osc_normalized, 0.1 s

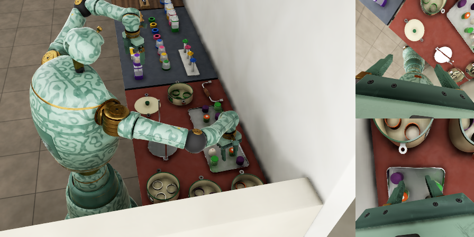R 503 -498 856, -5 -24 -97, -97 26 -1, 54. L 403 86 1166, 0 0 -100, 0 -100 0, 110. Base. Camera -378 -1070 2134, 48 51 -71, 74 -67 2

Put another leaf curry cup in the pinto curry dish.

[0.053, 0.114, -0.004, -0.006, 0.005, 0.117, 0.02, 0.000, 0.000, 0.000, 0.000, 0.000, 0.000, -1.00, 0.000, 0.000, 0.000]
